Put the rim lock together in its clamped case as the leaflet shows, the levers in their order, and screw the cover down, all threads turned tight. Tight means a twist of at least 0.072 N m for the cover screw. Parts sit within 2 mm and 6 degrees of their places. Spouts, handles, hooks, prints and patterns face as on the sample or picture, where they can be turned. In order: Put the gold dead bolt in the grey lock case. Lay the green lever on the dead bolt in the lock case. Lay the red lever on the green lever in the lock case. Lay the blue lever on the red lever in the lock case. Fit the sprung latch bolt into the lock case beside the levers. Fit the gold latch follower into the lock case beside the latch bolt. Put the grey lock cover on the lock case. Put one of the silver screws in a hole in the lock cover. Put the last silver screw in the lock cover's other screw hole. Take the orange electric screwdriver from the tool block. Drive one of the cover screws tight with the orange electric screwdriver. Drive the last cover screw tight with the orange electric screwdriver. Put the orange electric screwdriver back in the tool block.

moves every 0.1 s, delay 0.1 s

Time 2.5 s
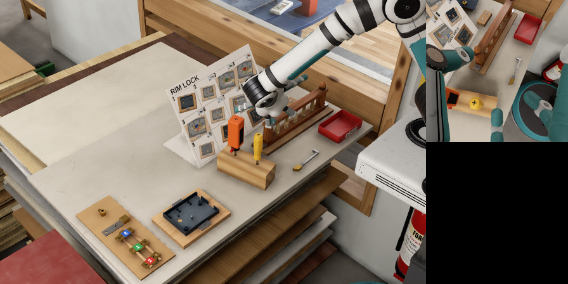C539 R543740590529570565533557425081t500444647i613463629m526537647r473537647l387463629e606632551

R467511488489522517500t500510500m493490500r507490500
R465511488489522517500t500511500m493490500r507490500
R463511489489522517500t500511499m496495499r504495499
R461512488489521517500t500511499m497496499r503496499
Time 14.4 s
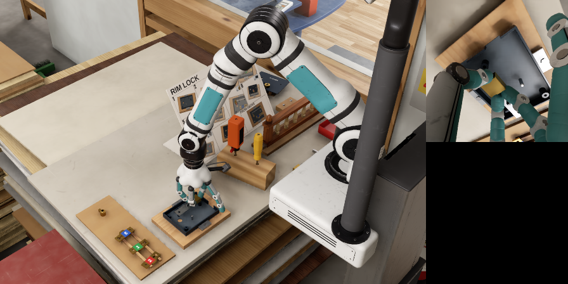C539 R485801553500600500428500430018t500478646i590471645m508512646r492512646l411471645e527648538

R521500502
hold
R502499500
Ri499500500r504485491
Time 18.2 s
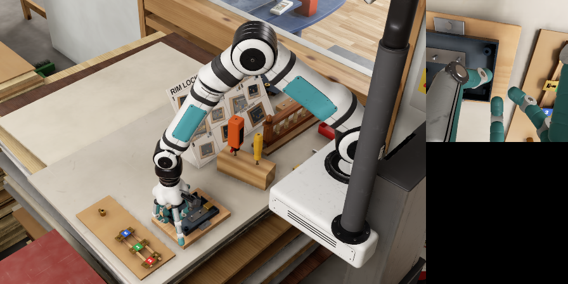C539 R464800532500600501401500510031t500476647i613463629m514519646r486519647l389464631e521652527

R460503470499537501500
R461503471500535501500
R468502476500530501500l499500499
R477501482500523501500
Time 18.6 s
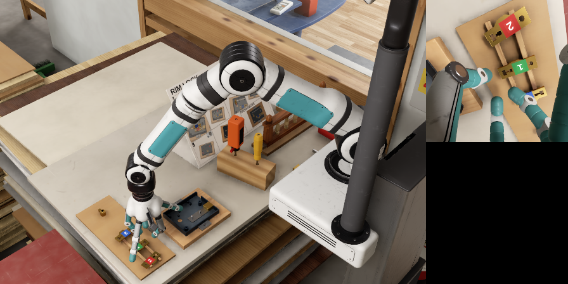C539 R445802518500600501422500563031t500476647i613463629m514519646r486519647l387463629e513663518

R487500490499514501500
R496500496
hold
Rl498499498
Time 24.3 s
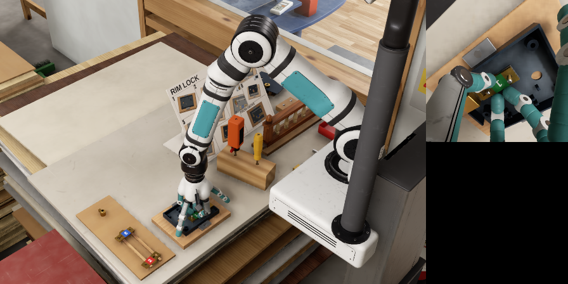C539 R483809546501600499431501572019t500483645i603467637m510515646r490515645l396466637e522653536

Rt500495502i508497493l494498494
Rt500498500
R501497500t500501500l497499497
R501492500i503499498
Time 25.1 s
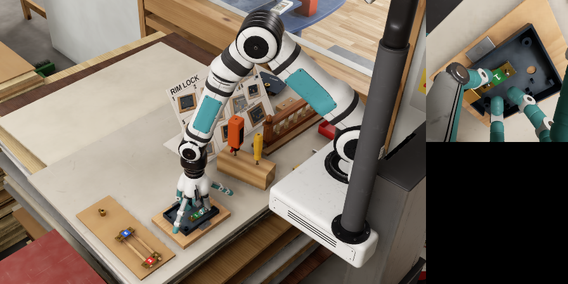C539 R483804545501600499431501572030t500477647i613463629m513519647r487518647l387463629e525650535

R476490467500496500500
R470495459500495500500
R468498455500495501500
R467500454500494501500
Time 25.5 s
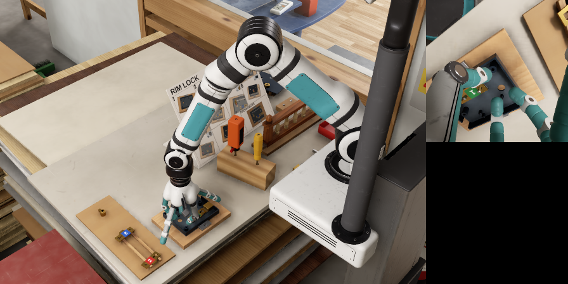C539 R472800531501600500427501568033t500476647i613463629m514520647r486519647l387463629e524649527

R467502454500494501500
R468503456500495501500
R470503460500495501500
R477502468500496500500
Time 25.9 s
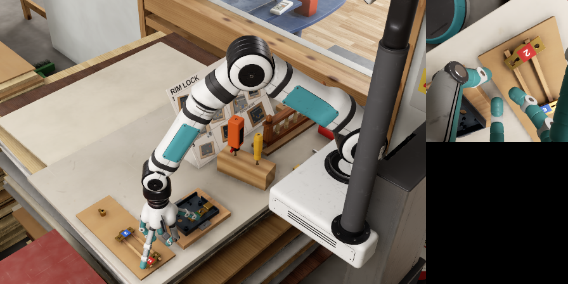C539 R458802511500600500421500562033t500476647i613464629m514520647r486520647l387463629e518655516

R485502477500497500500
R493500488
R498499497499499501500
hold
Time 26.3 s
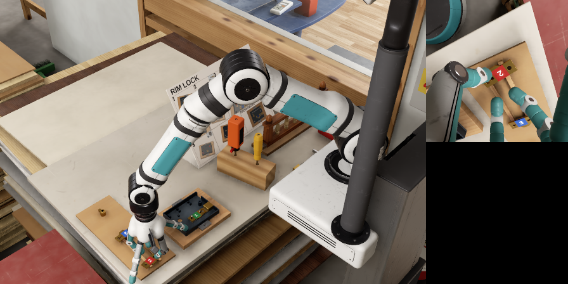C539 R452803503501600501419500559033t500476647i613464629m514520647r486520647l387463629e515660510

hold
R501509501
R500519501500501500500
R500522501
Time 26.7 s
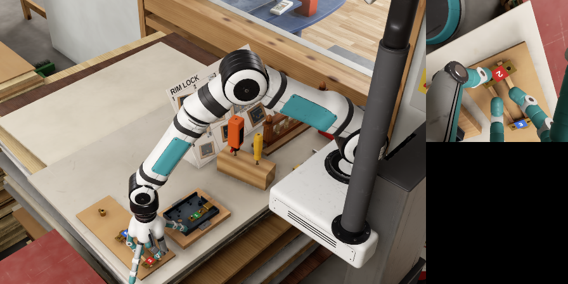C539 R452805503500600500419500559033t500476647i613464629m514520647r486520647l387463629e515661510

R501517501
R502509501
hold
hold
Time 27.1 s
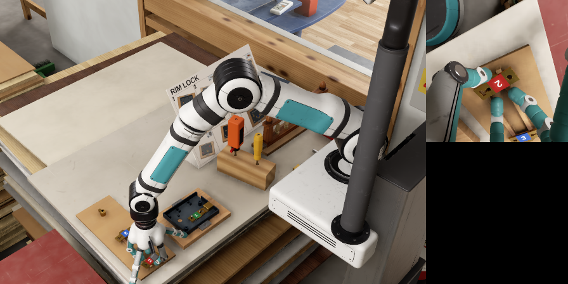C539 R451811503500600500419500559032t500476647i613464629m514519646r486520647l387463629e511666510

Rt500504500m498497500r502497500
Rt500505500m497496500r503496500
Rt500506500r503496500
Rt500506500m497496500r503495500
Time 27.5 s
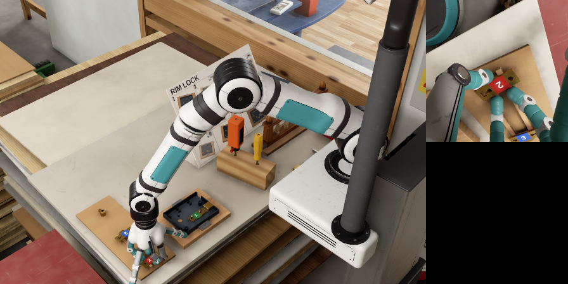C539 R451811503500600500419500559026t500479647i613464629m512517646r488517647l387463629e511666510

Rt500501499m499498500r501499499
Rt500504497i499500501m498497498r503496497l502500502
Rt500506496i495501504m498496497r503495496l504501504
Ri494502505r502496498l506502505
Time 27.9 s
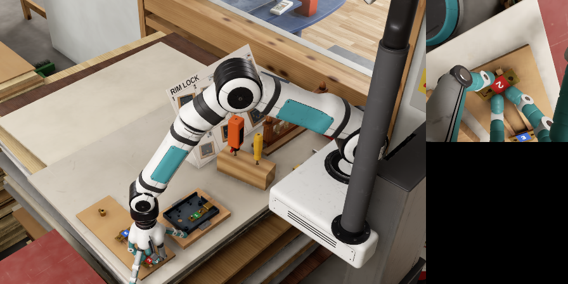C539 R451811503500600500419500559021t500482646i613464629m511516646r489515646l387463629e511666510

R503496500i494502505m498497498r502496498l506502505
R503489500t500504498i494502505m498496498r503496498l506502505
R508481507500501501500t500505498i494502505m497496498r503495498l506502505
R517476520500502501500t500506497i494502504m497496498r503495497l506502505
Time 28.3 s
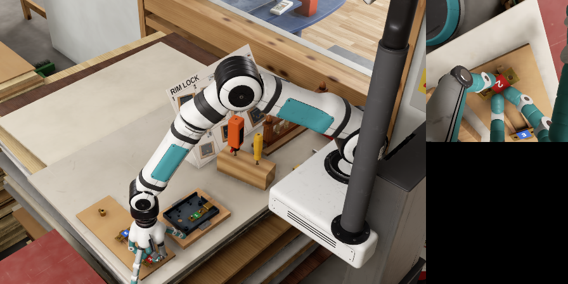C539 R451809504500600500419500559018t500484645i605466635m510514645r491514645l394466635e512665510

R527476534500504500500t500507496i494502504m497495497r503494497l506502504
R535479544500505500500t500508496i494502504
R540484549500505500500i493502504m498497499r502495498l504501502
R542488551500506499500i493502504l505502503
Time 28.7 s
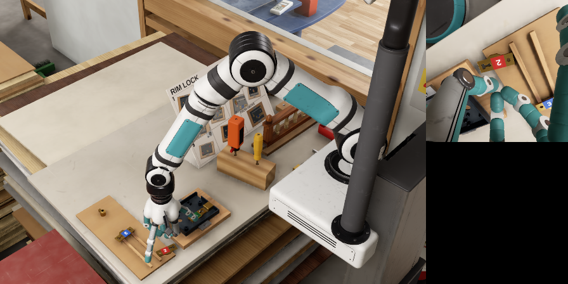C539 R463800519499600500423499564006t500490642i598468640m507510643r493509643l401468640e519654518

R534493542501505499500t500493505i516495488m503504504r498503503l486495489
R517497521t500496505m501502504r500502504
Rr500501503
Rt500503501m498498501r502498501
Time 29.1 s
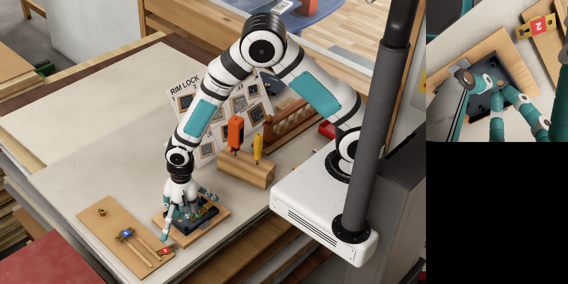C539 R474797533499600500427500568012t500486646i610464632m509512646r492511646l391464632e526647527

R501499499500500500500t500504500m497496500r503496500
R502499501t500505500m497496500r503496500l499500499
Rt500505500m496496499r504495500
Rt500505500m495495501r505494501
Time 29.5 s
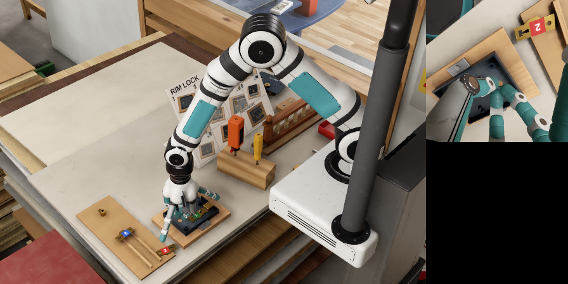C539 R473798533500600500427500568004t500491646i613463629m507509647r494508647l388463630e526647527

Rt500501500m495495501r504496501
R497501493500503500500t500494500m500503499r497506500
R492505484500507500500t500489501m505509500r499505496
R484510471500511500500t500489500m504509498r496509498
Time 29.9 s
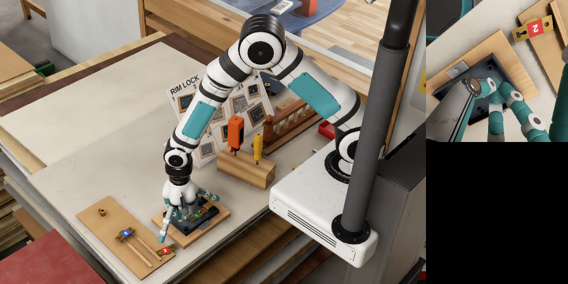C539 R472798531500600500429500570003t500490647i613463629m507507649r493506649l388463629e525648526

R478513461500515500500t500489499m506510498r493512500
R479512462500515500500t500492499m505507498r493510500
R484510471500512501500
R492505484499507501500r498503499
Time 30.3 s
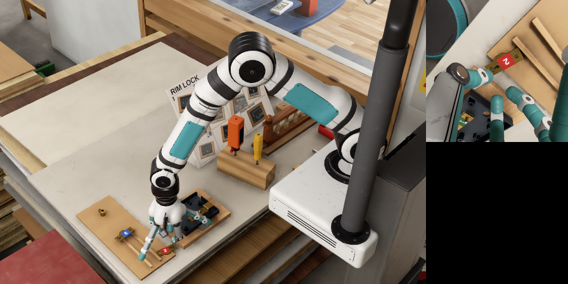C539 R464804516501600501444500583028t500477646i613463629m513517646r487518647l388463629e519654518

R498501494499503501500t500499500
hold
hold
R500509500500501500500
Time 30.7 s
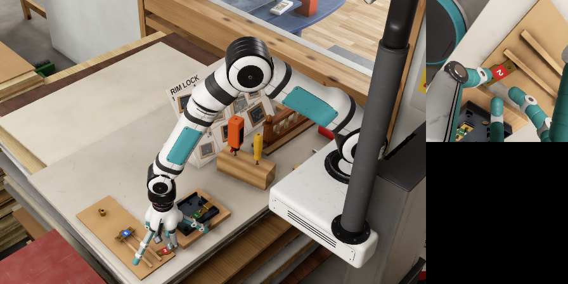C539 R462805513500600500448500585032t500476646i613463629m514519647r486519647l388463629e518656516

R500519500
R501522500500501500500
R501517500
R501509500
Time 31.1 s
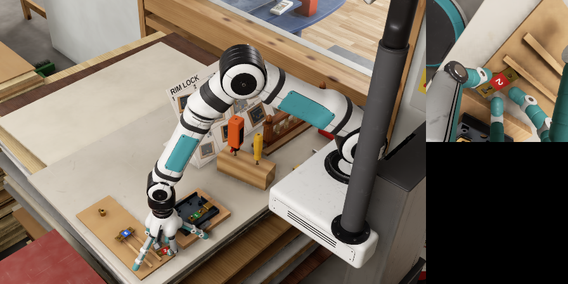C539 R462813513500600500449500586032t500476646i613463629m514519647r486519647l388463629e514662516

hold
hold
Rt500502501m499498501r502497500
Rt500504501m498497501r503496500
Rm497496500r503496500
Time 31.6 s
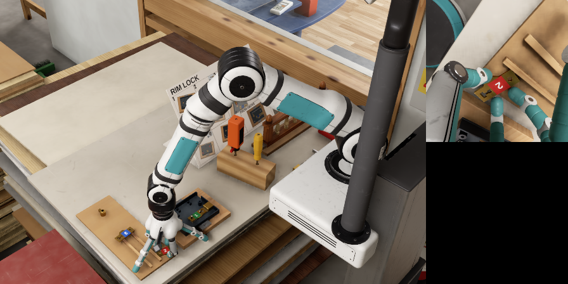C539 R462813513500600500449500586031t500476646i613463629m514519646r486519647l388463629e513662516

Rt500506500m497495500
Rt500506500m497495500r501500500
R502501501t500504500m500499500
Rt500504497i499500501m498497497r504495497l501500501
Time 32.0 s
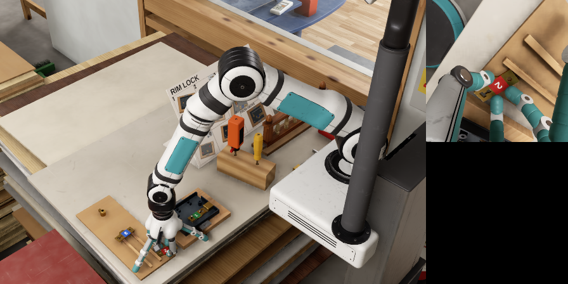C539 R462813513500600500449500586023t500481647i613463629m511515647r487517648l388463629e513662516

Rt500505496i497501503m497495497r505494497l505502504
R502498501i495501504m497495497l506502505
R502491500t500503498i495502505r505494497l506502505
R502482501t500505497i495502504m497495497r504495497l505502504
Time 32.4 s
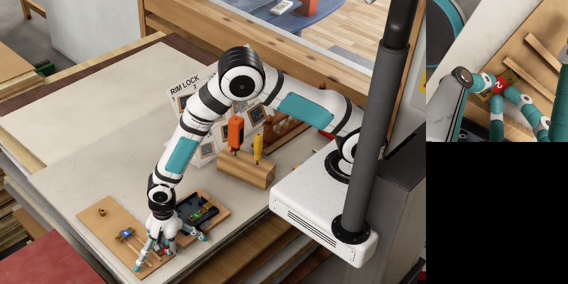C539 R462813514500600500449500586018t500484645i609464633m510514646r490514646l392465633e514661516

R504474503500499500500i494502505l506502505
R510472512500497500500i494502505l506502504
R519476525500495500500i494502505l506502504
R527485537500493500500t500507496m498495497r502495497l506502504
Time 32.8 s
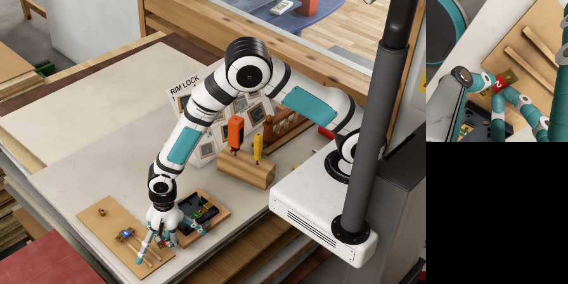C539 R463804516500600500448500585017t500483645i604466637m509514645r492514646l398467638e518655517

R532493544500491500500t500508496m497494497r502494497l507502504
R533499545501491499500t500509495m497493496r503493496l507502504
R532503543501491499500l507502504
R527505536501493500500l505502503
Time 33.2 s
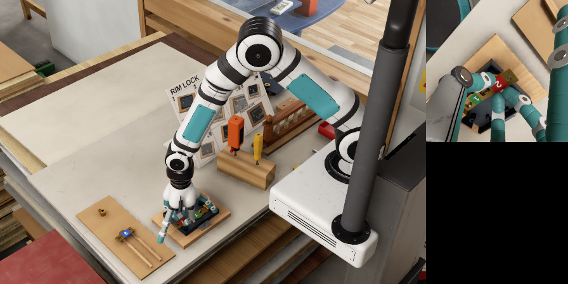C539 R475801533500600500438500578016t500483646i600468640m508514645r492514645l405469642e524648527

R520505526500495500500
R513503515500497500500
R506501506t500507496m498495497r501495497l501500500
R502499501501499500500t500506497m499496498r501496498
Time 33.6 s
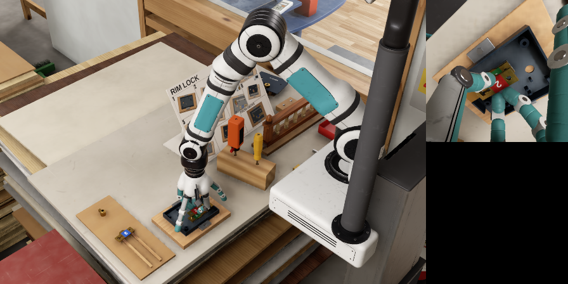C539 R483803545500600500432500573016t500483646i600468640m508514645r492514645l410471645e526648535

R501499500
hold
hold
R500503500501500499500
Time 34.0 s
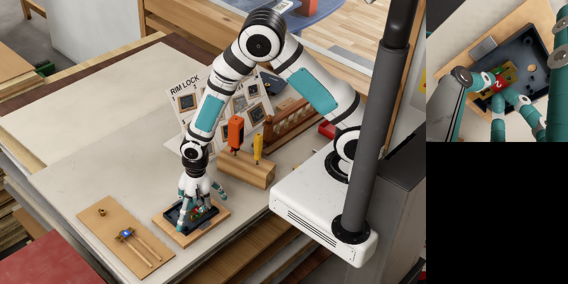C539 R484803546500600501431500572016t500483646i600468640m508514645r492514645l411471645e526648535

R499507500502500498500
R500508499
R501507500
R502507500
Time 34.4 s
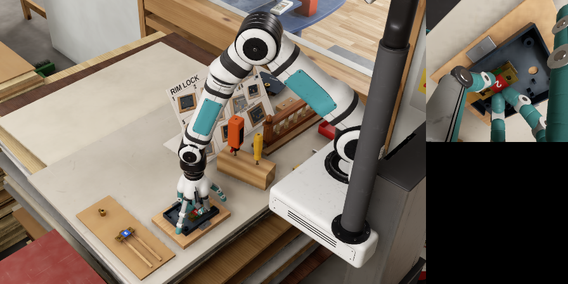C539 R483805545502600502431500572016t500483646i600468640m508514645r492514645l411471645e524650534

R502506500
R501503500
hold
hold
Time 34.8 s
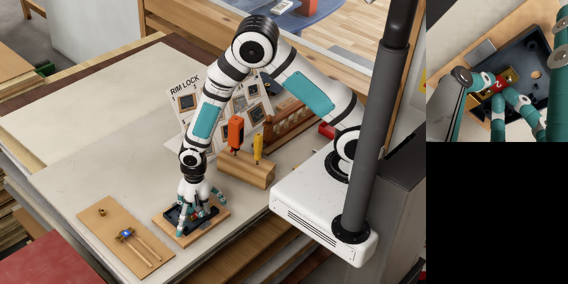C539 R483808545502600502431500572016t500483646i600468640m508514645r492514645l411471645e522652535

hold
Rt500505498i501499499m500497499r500497499l498499499
Rt500501499i505498496m502500500r498500500l489497494
Rt500496500i508497494m505503501r495503501l484495490
Rt500495501m505504502r495504502l482494488
Rt500494501i507498494l485495489
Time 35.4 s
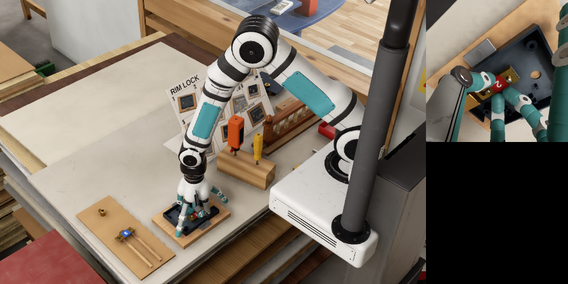C539 R483808545502600502431500572018t500483645i603466637m509514645r491514645l402468640e522652535

Ri506498494m502503501
Rt500497501i506498495
R501498500t500500501
R501494500
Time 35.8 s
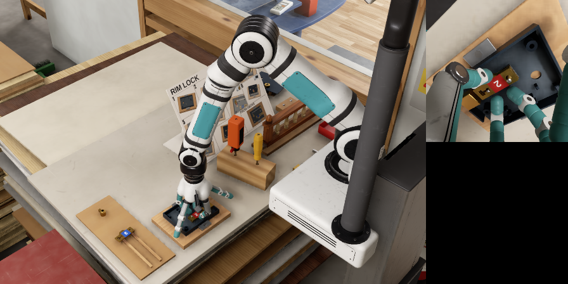C539 R483808545502600502431500572028t500477646i611464631m513518647r487517647l387463629e522652535

R502487500t500501500
R500483499500497500500t500497500m502502500r498503500
R496483498499491500500
R490486497499481500500
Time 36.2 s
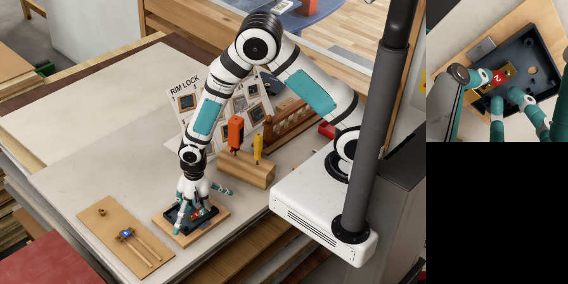C539 R483804545502600503430499571029t500477647i613463629m514519647r487518647l387463629e525649534

R485490495499472500500
R481494493499466500500
R480496492500464499500
R479497493500463499500
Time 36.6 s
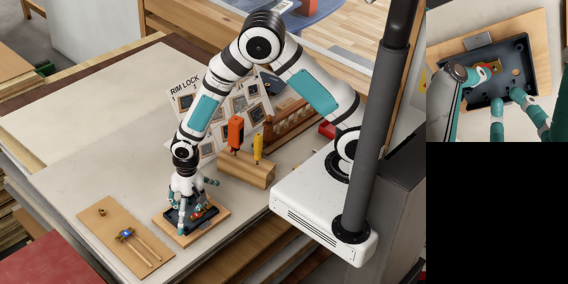C539 R477800543501600502409501541035t500474647i613463629m515520647r485520647l387463629e525648532

R479498493499463500500
R480499493499463500500
R480499493499463500500
R480499493499463500500
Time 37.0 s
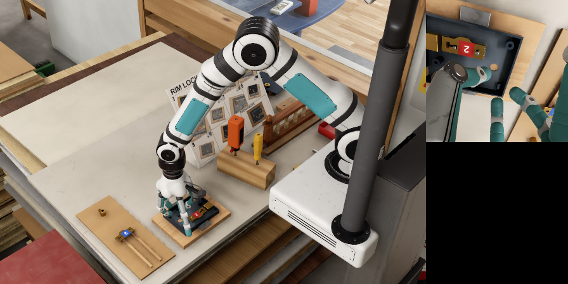C539 R467799540501600502401502488035t500474647i613463629m515520647r485520647l387463629e522651530

R480500493499463500500
R480500493499462500500
R479500493499462500500
R480500493500463500500
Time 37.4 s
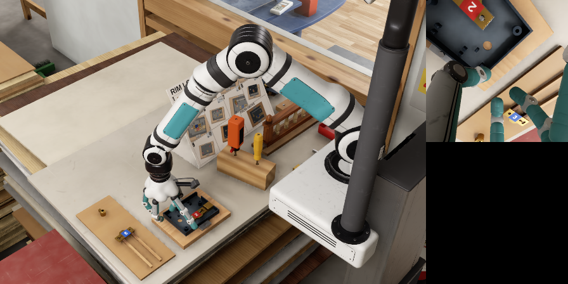C539 R457800536501600501427502432035t500474647i613463629m515520647r485520647l387463629e518657528

R480501493500463501500
R480501493499463501500
R479501493499463500500
R480501493500463500500
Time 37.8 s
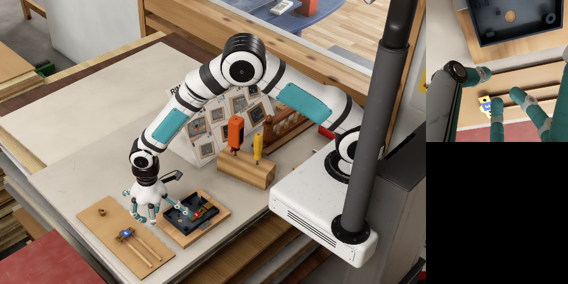C539 R449800534501600501466501406035t500474647i613463629m515520647r485520647l387463629e515660526

R480501493500463501500
R480501493499463501500
R480501493499463500500
R480501493500463500500
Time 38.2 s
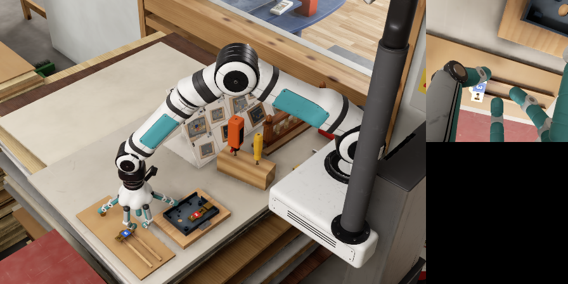C539 R440801531500600500520500402035t500474647i613463629m515520647r485520647l387463629e511666525

R481501493500464501500
R484501494499470501500
R488500496499477501500
R493500497500486500500
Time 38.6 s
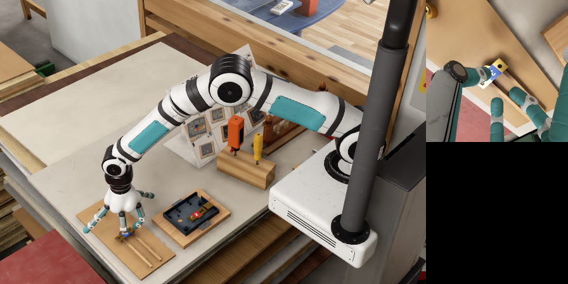C539 R431802528500600500565500424035t500474647i613463629m515520647r485520647l387463629e508672523

hold
R501499500500499500500
hold
R502499500
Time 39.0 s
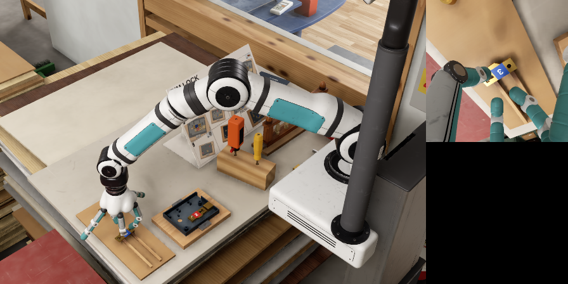C539 R429803527501600500575500433035t500474647i613463629m515520647r485520647l387463629e507674523

R502505500
R502514501
R501520502
R501519501
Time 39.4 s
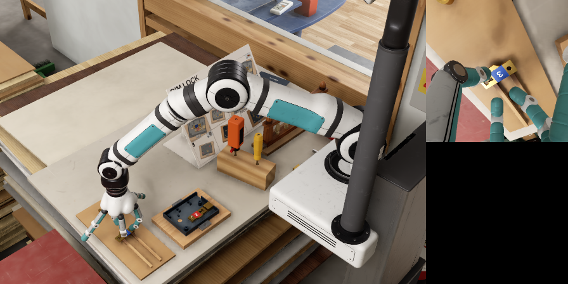C539 R429805527501600500575500433035t500474647i613463629m515520647r485520647l387463629e506676523

R501513500
R502505500500500501500
hold
hold
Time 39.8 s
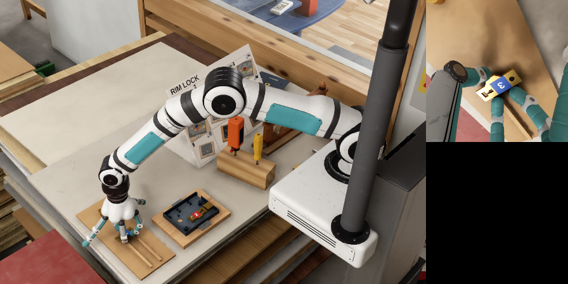C539 R429811527500600500575500433034t500474647i613463629m515520647r486520647l387463629e505680523

Rm500501500r499501500
Rt500505499m498498500r502497500
Rt500506499m497497500r503496500
hold
Rt500505500m497496500r503496500
